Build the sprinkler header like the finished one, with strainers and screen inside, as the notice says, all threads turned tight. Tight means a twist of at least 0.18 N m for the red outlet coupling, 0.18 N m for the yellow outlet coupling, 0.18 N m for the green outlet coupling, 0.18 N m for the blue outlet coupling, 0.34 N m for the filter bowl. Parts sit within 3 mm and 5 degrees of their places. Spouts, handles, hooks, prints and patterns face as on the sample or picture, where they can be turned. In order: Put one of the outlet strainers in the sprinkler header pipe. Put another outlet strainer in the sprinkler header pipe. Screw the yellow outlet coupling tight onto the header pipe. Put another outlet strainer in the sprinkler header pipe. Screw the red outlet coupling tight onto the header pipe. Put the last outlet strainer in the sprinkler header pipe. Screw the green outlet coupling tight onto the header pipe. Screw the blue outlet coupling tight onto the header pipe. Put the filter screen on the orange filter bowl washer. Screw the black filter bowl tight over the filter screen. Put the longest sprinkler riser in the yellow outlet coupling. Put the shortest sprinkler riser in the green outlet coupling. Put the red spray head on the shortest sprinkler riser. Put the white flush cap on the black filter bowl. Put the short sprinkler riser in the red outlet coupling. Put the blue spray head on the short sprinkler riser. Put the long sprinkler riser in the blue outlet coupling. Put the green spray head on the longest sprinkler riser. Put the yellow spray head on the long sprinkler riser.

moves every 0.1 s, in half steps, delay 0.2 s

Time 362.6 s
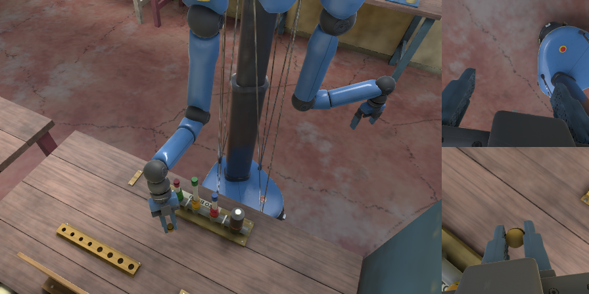C552 R463754354516587452405499468022e484716455 L671754480500600500406500467094e594718481

R468444539501536499500
R472450540500536500500
R478458543500536500500
R481466543500536500500
R482472544500536500500
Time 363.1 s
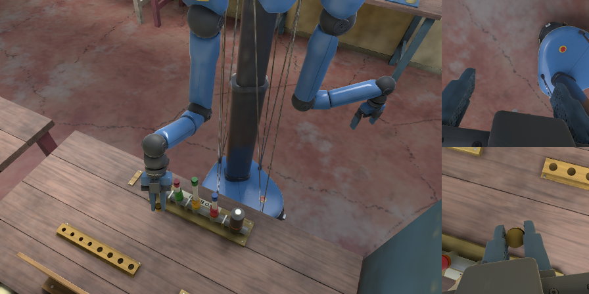C552 R453736366497587450400500506022e487717462 L671754480500600500406500467094e594718481

R487476545501536501500
R488482547501536501500
R491486547500536500500
R494490550500536500500
R494492550500536500500
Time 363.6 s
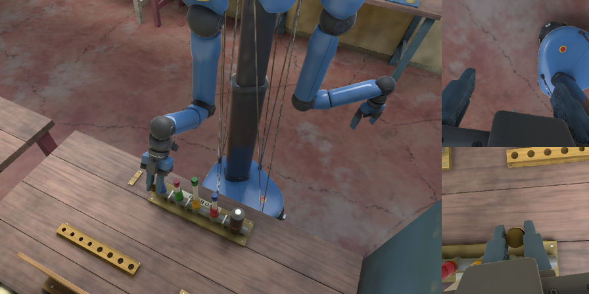C552 R449729377481587454407500537022e490718468 L671754480500600500406500467094e594718481

R495496551500536500500
R498500551500536500500
R499502552500536500500
R499502550500534500500
R501504540500528500500
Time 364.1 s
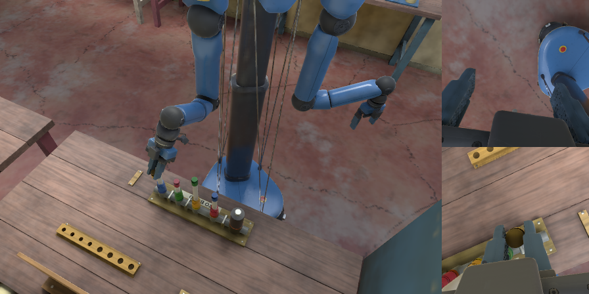C552 R448728392466586463426500567022e494718477 L671754480500600500406500467094e594718481

R500504528503520500500
R499502516
R499500504500502500500
hold
hold
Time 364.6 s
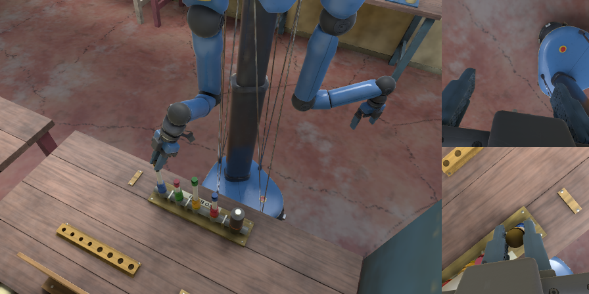C552 R448729401459587472443500582022e496717483 L671754480500600500406500467094e594718481

R500508500
R500518500
R501518501
R500512500
R500512500
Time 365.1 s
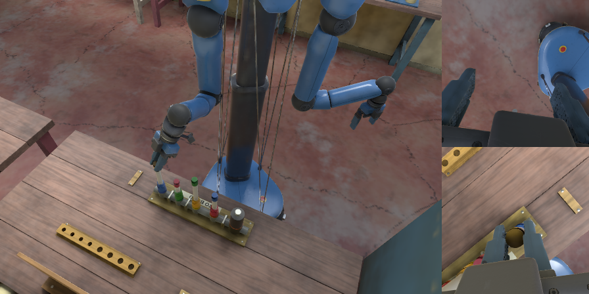C552 R448730401459587471443500582022e496717484 L671754480500600500406500467094e594718481

R500516500
hold
hold
R500508500
hold
